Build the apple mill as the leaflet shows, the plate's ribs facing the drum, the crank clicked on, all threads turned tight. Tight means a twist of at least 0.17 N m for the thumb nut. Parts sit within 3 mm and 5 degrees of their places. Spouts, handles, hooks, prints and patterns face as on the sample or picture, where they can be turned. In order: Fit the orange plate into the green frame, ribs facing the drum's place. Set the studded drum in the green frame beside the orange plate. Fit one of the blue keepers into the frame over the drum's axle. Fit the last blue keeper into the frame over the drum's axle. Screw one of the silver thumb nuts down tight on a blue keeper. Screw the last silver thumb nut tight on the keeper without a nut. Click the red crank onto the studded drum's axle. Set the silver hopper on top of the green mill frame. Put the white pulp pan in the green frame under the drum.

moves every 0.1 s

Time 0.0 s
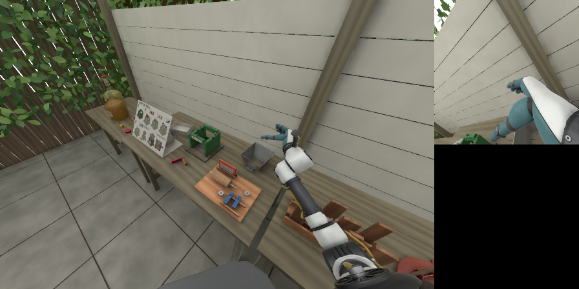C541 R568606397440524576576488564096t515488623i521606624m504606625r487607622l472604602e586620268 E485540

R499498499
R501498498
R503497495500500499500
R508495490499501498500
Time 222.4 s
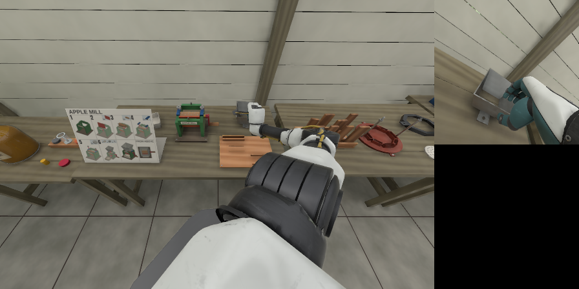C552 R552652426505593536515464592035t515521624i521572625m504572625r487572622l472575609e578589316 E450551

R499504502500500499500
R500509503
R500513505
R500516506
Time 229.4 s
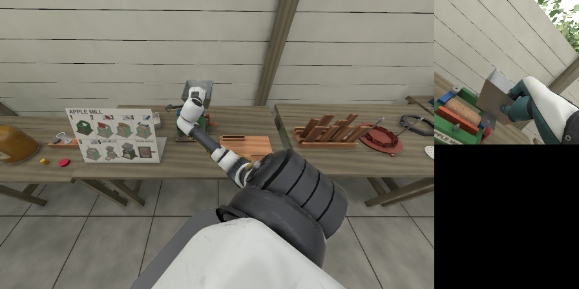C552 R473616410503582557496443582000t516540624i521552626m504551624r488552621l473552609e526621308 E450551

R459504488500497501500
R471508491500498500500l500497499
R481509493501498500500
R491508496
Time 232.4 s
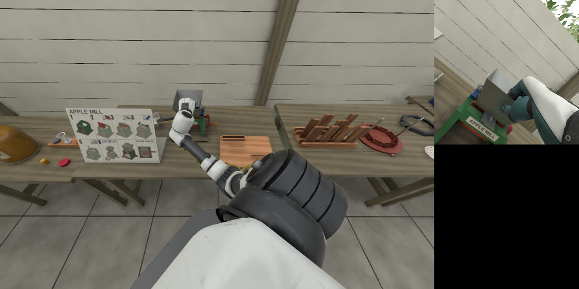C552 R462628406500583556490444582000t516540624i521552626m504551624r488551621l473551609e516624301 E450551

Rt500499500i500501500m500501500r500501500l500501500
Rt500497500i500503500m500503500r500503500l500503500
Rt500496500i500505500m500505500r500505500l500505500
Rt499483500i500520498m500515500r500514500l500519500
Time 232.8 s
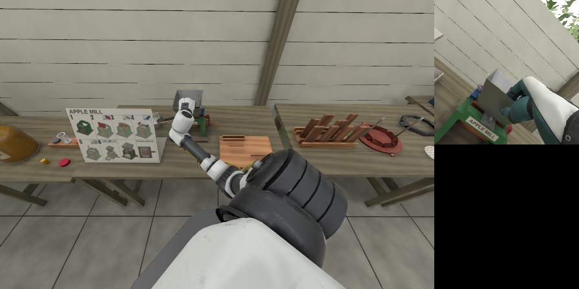C552 R462628407500582557490444582003t516537624i521555626m504554624r488554621l473554609e516624302 E450551

Rt499482500i500517499m500515501
Rt499489500m500512500r500511500l500510500
Ri500503500m500506500r500508501l500506499
Rt500501500
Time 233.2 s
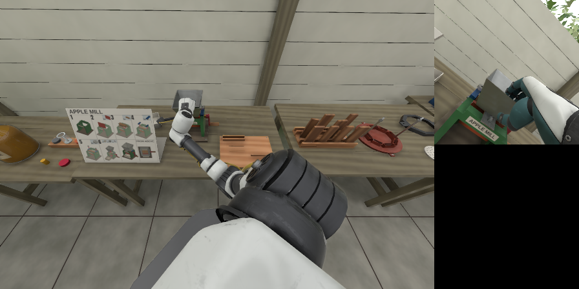C552 R462628407500582557490444582034t515522624i521571625m504569625r488567621l473569610e516624301 E450551

Rl500504500
R500495498
R500491496
R500485493
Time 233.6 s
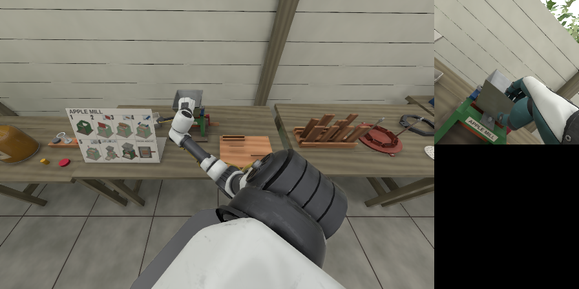C552 R462627406500582557490444582034t515522624i521571625m504571625r488571622l473574609e515624301 E450551

R500481491
R500478490
R500479491
R500484493
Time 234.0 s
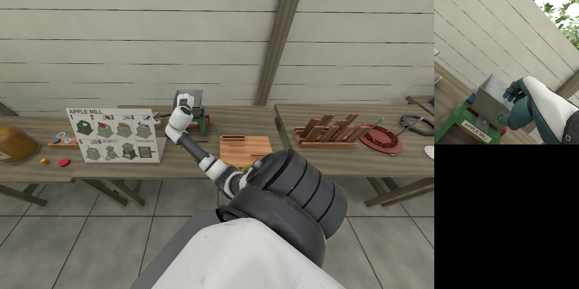C552 R462619403500582557490444582034t515522624i521571625m504571625r488571622l473574609e515624301 E450551

R500488495
hold
hold
hold
hold
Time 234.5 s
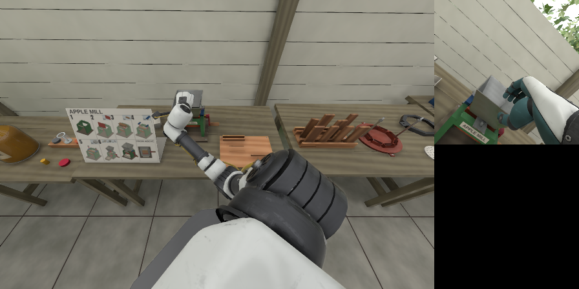C552 R462617402500582557490444582034t515522624i521571625m504571625r488571622l473574609e514624301 E450551

R501494498500499500500
R503489497500497500500
R505483496500495500500
R506478495500494500500
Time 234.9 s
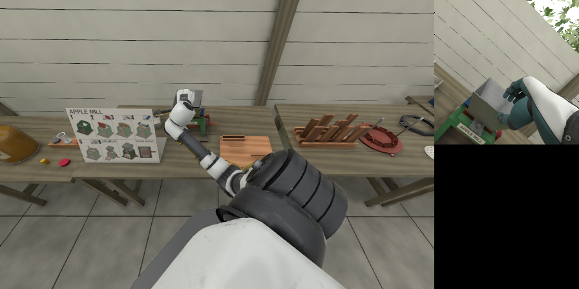C552 R463614401498583556487444582034t515522624i521571625m504571625r488571622l473574609e516624302 E450551

R506476495500493500500
R506477496500492500500
R504481496500494500500
R502486497500496500500
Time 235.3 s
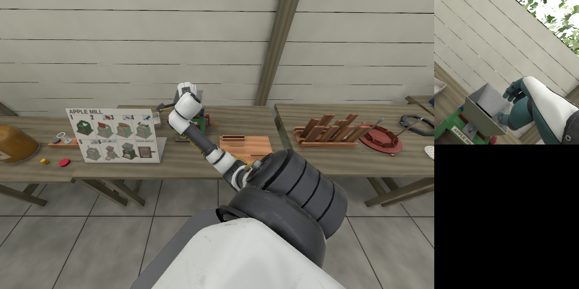C552 R465604400492583556478444580034t515522624i521571625m504571625r488571622l473574609e522622307 E450551

R501491498
R500495498
hold
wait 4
R500499500
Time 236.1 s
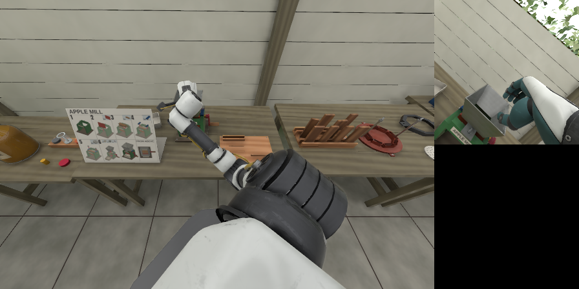C552 R465603400491583556477444580034t515522624i521571625m504571625r488571622l473574609e523622308 E450551

hold
hold
hold
B502499502
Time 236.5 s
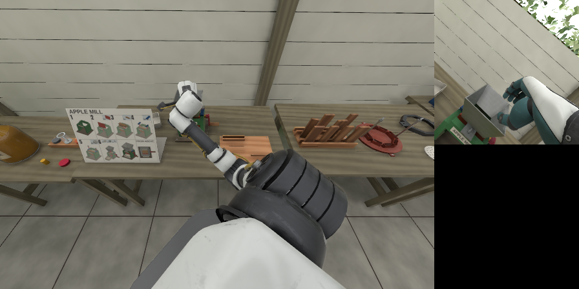C552 R465603400491583556477444580034t515522624i521571625m504571625r488571622l473574609e523622308 E450551

B507498507
B514495515
B521492523
B528490530
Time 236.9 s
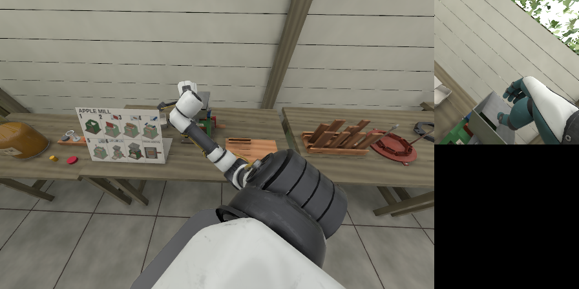C552 R465603401491582556478444579034t515522624i521571625m504571625r488571622l473574609e524622307 E450551

R497501502 B534488536
B539486541
B544485547
B546485550
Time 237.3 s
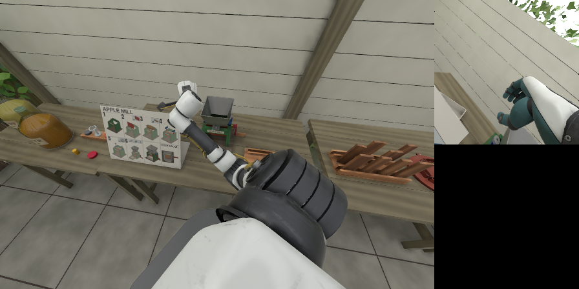C552 R465603400491582556478444580034t515522624i521571625m504571625r488571622l473574609e525622305 E450551

B548484552
B548484552
B548484551
B547485549
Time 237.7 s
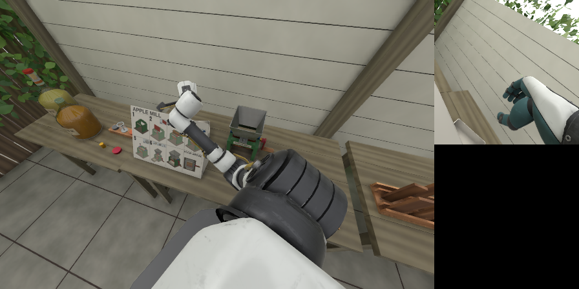C552 R465604400491583556477444580034t515522624i521571625m504571625r488571622l473574609e525622304 E450551

B545485547
B540487543
B534488537
B529490531
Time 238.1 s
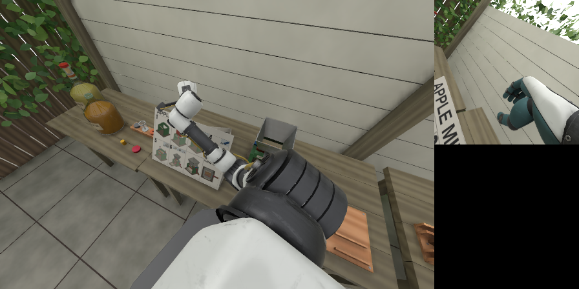C552 R465604399491583556477444580034t515522624i521571625m504571625r488571622l473574609e525622305 E450551

B523492525
B515494517
B508497509
hold
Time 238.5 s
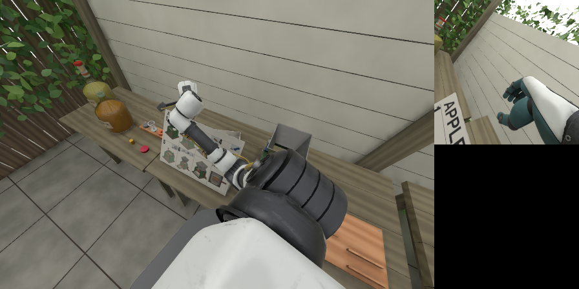C552 R465604399491583556477444580034t515522624i521571625m504571625r488571622l473574609e524622306 E450551

hold
hold
hold
hold
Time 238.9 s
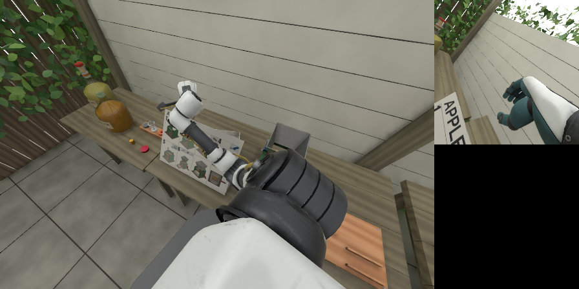C552 R465603400491583556477444580034t515522624i521571625m504571625r488571622l473574609e523622308 E450551

hold
hold
hold
hold
R502500496499499499500r500501500
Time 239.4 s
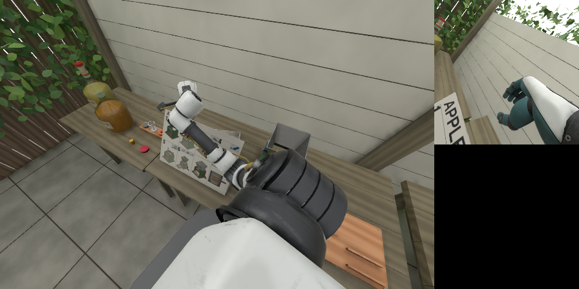C552 R465603400491583556477444580034t515522624i521571625m504571625r488571622l473574609e523622308 E450551

R505503494498497498500
R510508491497494497500
R514511489495491496500
R517515488493488494500
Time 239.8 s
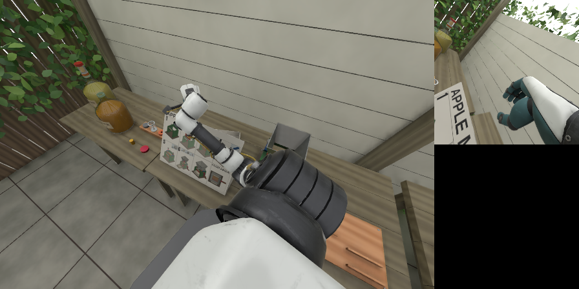C552 R469607397490585551469449580034t515522624i521571625m504571625r488572622l473574609e533621309 E450551

R518518489493486492500
R518521492492485492500
R517521496491485492500
R517521501491485491500
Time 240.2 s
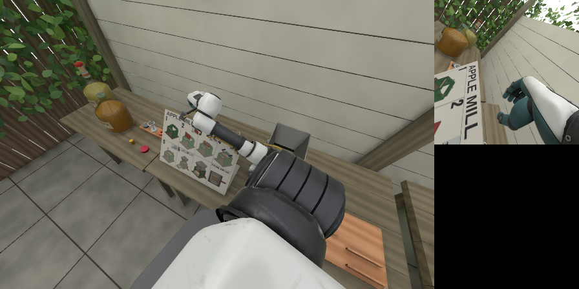C552 R476617394491592539447463576034t515522624i521571625m504571625r488572622l473574609e555610314 E450551

R518522505492485491500
R519524508492485491500
R520525510491485492500
R522525511491485492500
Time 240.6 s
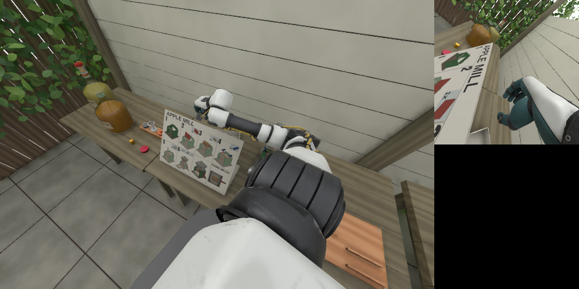C552 R484627396496596526427480566034t515522624i521571625m504571625r488572622l473574609e569593321 E450551

R526526512491485492500
R530528510491485492500
R534530508492485492500
R537530505492485493500
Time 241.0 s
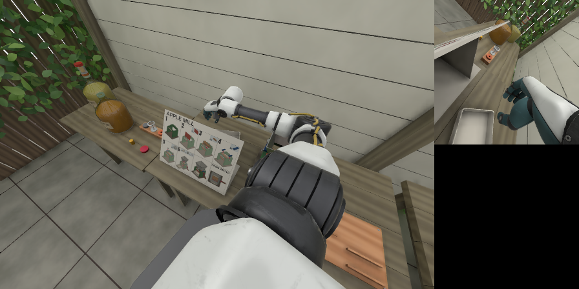C552 R497640400504599514413496550034t515522624i521571625m504571625r488572622l473574609e572584325 E450551

R540530502492486494500
R542528498492488495500
R544528494493489495500
R544527491494490496500
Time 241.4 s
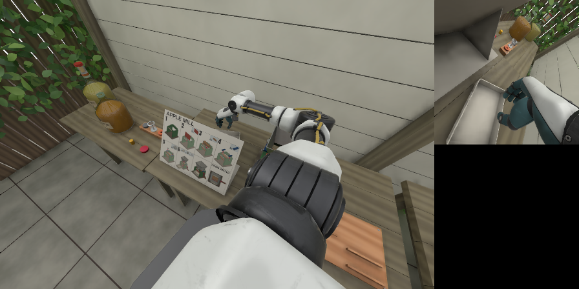C552 R515653400510599504406508533034t515522624i521571625m504571625r488572622l473574609e573580326 E450551

R543524489494491497500
R538520488495493498500
R531515490497494498500
R522510492498496499500
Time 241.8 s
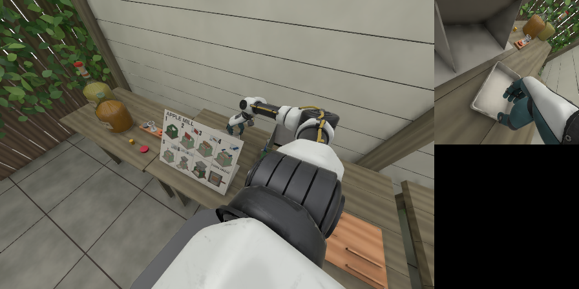C552 R531662396513599499403513522034t515522624i521571625m504571625r488572622l473574609e575578325 E450551

R513505494498498499500
R506502496499499499500
R501499497
hold
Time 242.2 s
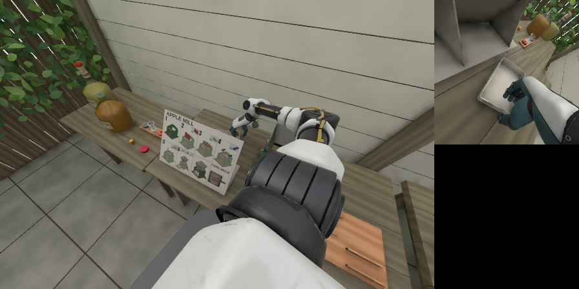C552 R535665395513599497403514520034t515522624i521571625m504571625r488572622l473574609e575578325 E450551

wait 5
R499498498
hold
hold
hold
R500500498
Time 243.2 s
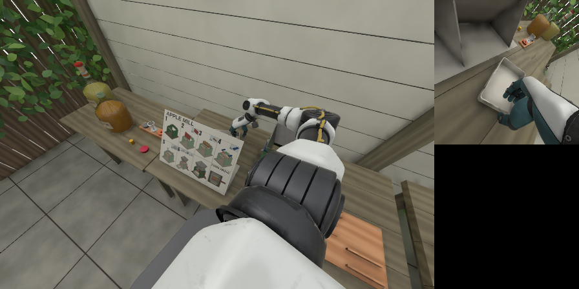C552 R535664395514599497403514520034t515522624i521571625m504571625r488572622l473574609e575578325 E450551

R501502498
R502506498500501500500
R502510497
R501514497
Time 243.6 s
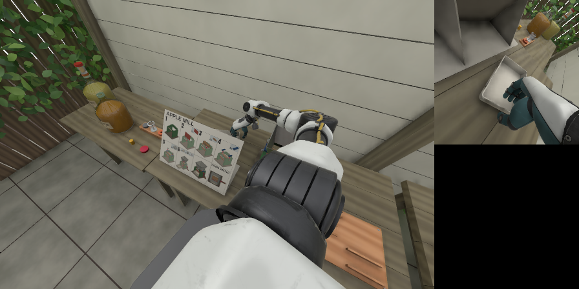C552 R536668394513599497403514520034t515522624i521571625m504571625r488572622l473574609e575581324 E450551

R500515498
R499515498
R499513498
R499509499
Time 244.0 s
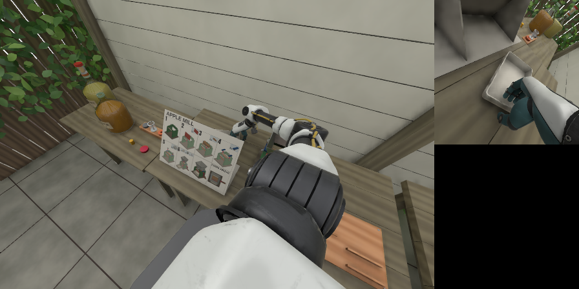C552 R536674394513599497403514520034t515522624i521571625m504571625r488572622l473574609e571589322 E450551

R499505499
hold
hold
hold
Rt500504500i500496500m500496500r500495500l500496500
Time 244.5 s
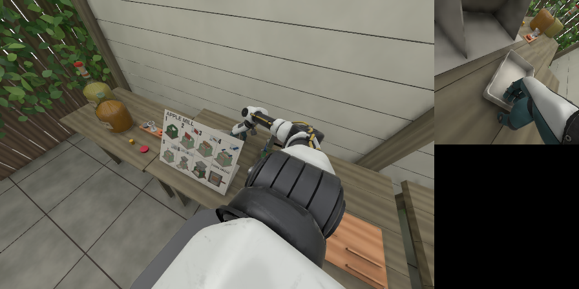C552 R536676394513599497403514520034t515522624i521571625m504571625r488572622l473574609e570591322 E450551

hold
Rt500504500i500496500m500496500r500495500l500496500
Rt500504500i500496500m500496500r500495500l500495500
Ri500496500m500496500r500495500l500495500
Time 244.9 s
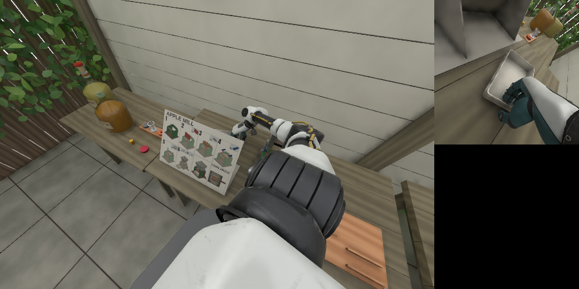C552 R536676394513599497403514520025t515527624i521567625m504567625r488567622l473570609e570591322 E450551

Rt500503500i500496500m500496500r500495500l500495500
Rt500503500i500496500m500496500r500495500l500494500
Rt500504500i500496500m500496500r500495500l500494500
Ri500496500m500496500r500494500l500494500
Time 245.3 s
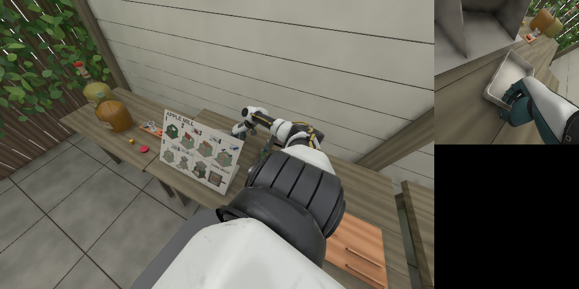C552 R536676394513599497403514520015t516531624i521561625m504561625r488559622l473561610e570591322 E450551

Rt499504500i500496500m500496500r500494500l500494500
Rt499504500i500495500m500496500r500494500l500494500
Rt500504500i500495500m500496500r500495500l500495500
Rt500504500i500495500m500496500r500499499
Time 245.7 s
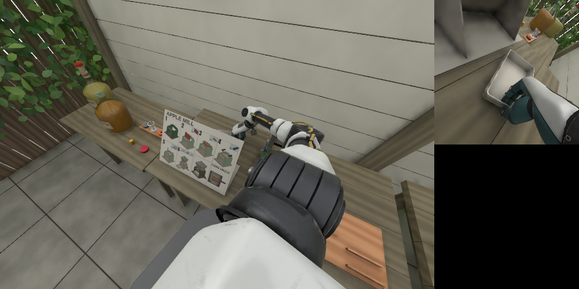C552 R536676394513599497403514520006t515535624i521556625m504556625r487553622l473554610e570591322 E450551

Ri500495500m500496500
Rt500499500i500496500m500495500
Rt502516494i500493496m500497498r500498499l500498500
Rt504532485i499485492m501494496r501497499
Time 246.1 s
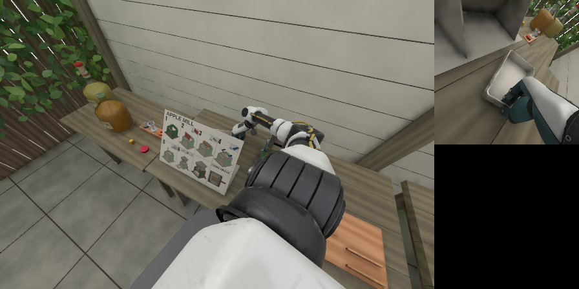C552 R536676394513599497403514520000t515537624i521551625m504552625r487553621l473553610e570591322 E450551

Rt507543474i498480488m501491494r501495498
Rt506540476m501490494
Ri496478488m500489494l501497499
hold
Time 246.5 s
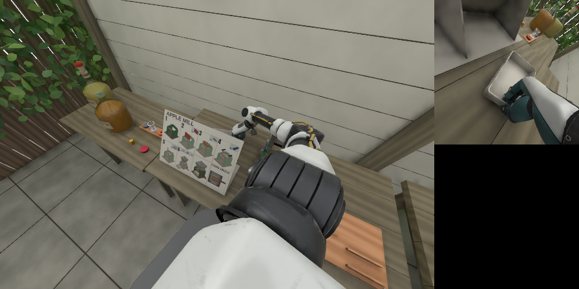C552 R536676394513599497403514520000t516540623i521552625m504552624r488552621l473551610e570591322 E450551

hold
Ri498477488
hold
hold
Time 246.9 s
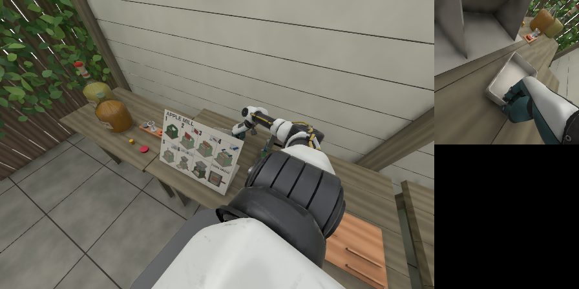C552 R536676394513599497403514520000t515540623i521552625m502552624r488551621l473549609e570591322 E450551

R500496499501501501500
R500493499501501503500
R501488498502500506500
R501485498503500509500
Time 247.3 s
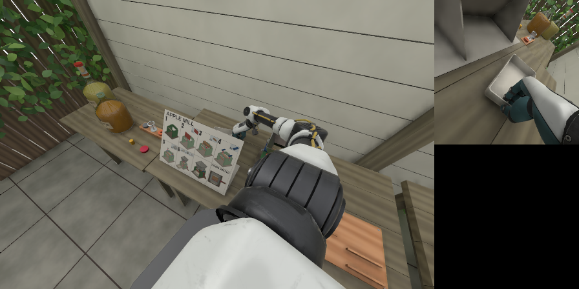C552 R536674394508600498403509521000t515541623i521553625m502552624r488551621l473549609e572588323 E450551

R502481498504500511500
R502479498504500513500t505537477i498475486r500496498l499500500
R501479498504500512500
R500482499503500511500
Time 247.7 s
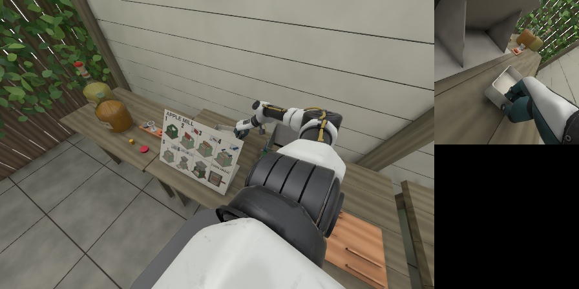C552 R536668394494600503402493521000t516542622i521554626m502552624r488550620l473550609e577577324 E450551

R500486499502500508500t504535479i498472485r501497499l501499499
R499490499502500505500
R499494498501500503500
hold
